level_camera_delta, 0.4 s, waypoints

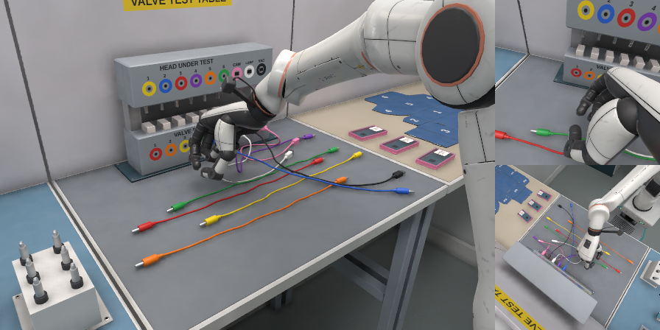R -97 404 750, -37 90 -24, -52 1 85, 9, tips 25 45 155, 25 89 156, 9 62 105, -14 57 94, -30 55 85. Base. Camera 1312, 1 45 89, 100 -1 0

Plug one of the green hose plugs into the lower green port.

R489522481497483507501t500500500i500500501m500500499r500500499l500500500 B500500500
